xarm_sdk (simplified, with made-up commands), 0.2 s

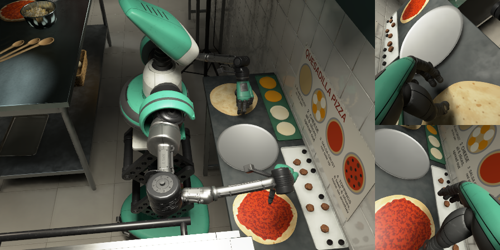R 380 -416 176, 2 2 -100, 51 86 2, 96, tips 15 -12 123, 21 106 124, 4 106 125, -13 107 122, -28 104 102. L 373 113 36, 1 1 -100, -3 100 1, 36, tips 15 -22 124, 24 -72 125, 6 -72 125, -10 -40 66, -22 -39 60. Base. Camera 32 -1015 1162, 6 68 -73, 100 -9 -1
right.set_servo_cartesian([380.1, -415.7, 176.3, 178.6, 0.4, 149.5])
right.set_gripper_position(850)
right.move_thumb(15.0, -12.1, 123.0)
right.move_index(21.1, 105.7, 124.2)
right.move_middle(4.0, 106.4, 125.3)
right.move_ring(-12.5, 106.8, 121.6)
right.move_little(-28.1, 104.4, 102.2)
left.set_servo_cartesian([373.2, 112.8, 36.0, 179.3, 0.6, -178.5])
left.set_gripper_position(317)
left.move_thumb(15.2, -21.5, 124.4)
left.move_index(23.6, -72.3, 125.4)
left.move_middle(5.8, -72.4, 124.9)
left.move_ring(-9.9, -40.5, 66.2)
left.move_little(-21.6, -39.2, 59.8)
base.move(0.0, 0.0, 0.0)

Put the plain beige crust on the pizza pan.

right.move_thumb(14.9, -12.0, 123.1)
right.move_index(21.1, 105.6, 124.3)
right.move_middle(3.9, 106.3, 125.3)
right.move_ring(-12.6, 106.7, 121.6)
right.move_little(-28.2, 104.3, 102.2)
left.set_servo_cartesian([373.2, 111.7, 30.7, 179.3, 0.5, -178.0])
left.set_gripper_position(319)
left.move_thumb(15.2, -21.4, 124.4)
left.move_index(23.6, -72.4, 125.4)
left.move_middle(5.8, -71.9, 125.3)
left.move_ring(-9.9, -40.8, 66.3)
left.move_little(-21.4, -39.3, 59.8)
